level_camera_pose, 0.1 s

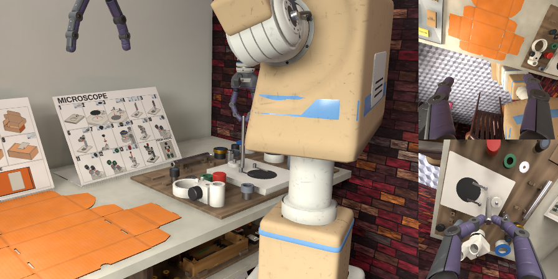R 116 250 1317, 0 100 0, -90 0 44, 8, tips 0 -12 146, 0 12 146. L -207 13 805, 0 100 0, 48 0 88, 126, tips 0 75 146, 0 -74 147. Base. Camera 452, 0 24 97, 100 -1 0
R529562579500600500410500544008t500500500i500500500 L448503451500600500548500588126t500500500i500500500 B500500500

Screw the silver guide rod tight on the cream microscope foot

R529562579500600500405500532010t500498500i500502500
